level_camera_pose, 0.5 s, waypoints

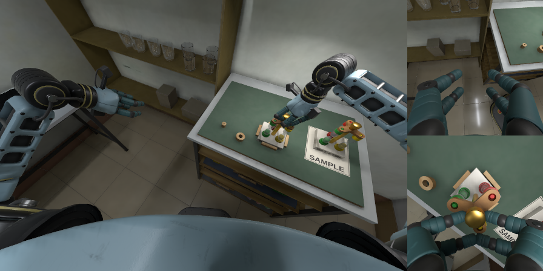R 323 421 324, -2 100 1, 95 1 32, 21, tips 19 -18 109, 19 19 109, -19 7 103, -19 -5 103. L -251 350 354, 37 75 55, 83 0 -56, 43, tips 19 29 131, 19 -30 131, -19 -29 131, -19 29 131. Base. Camera 552, 0 84 54, 100 0 0
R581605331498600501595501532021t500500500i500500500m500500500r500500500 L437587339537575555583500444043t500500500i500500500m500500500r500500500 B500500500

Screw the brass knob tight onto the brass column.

R575605333498600501556502417006t500510495i500487492m500501500r500499500 L437587339537574555583500444042t500501500
